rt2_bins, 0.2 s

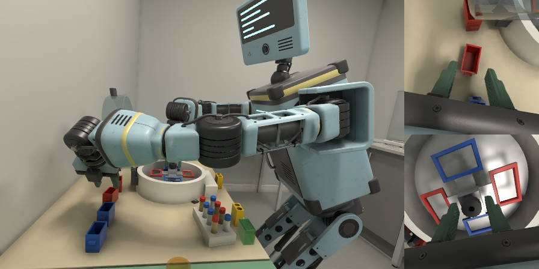R 495 21 101, 0 0 -100, -100 -7 0, 41. L 669 214 83, 0 -58 -82, -100 -1 1, 45. Base. Camera 415 819 366, -3 -99 -17, -99 1 10

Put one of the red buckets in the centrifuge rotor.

0 128 129 128 128 128 192 160 128 128 128 128 128 128 152 128 128 128
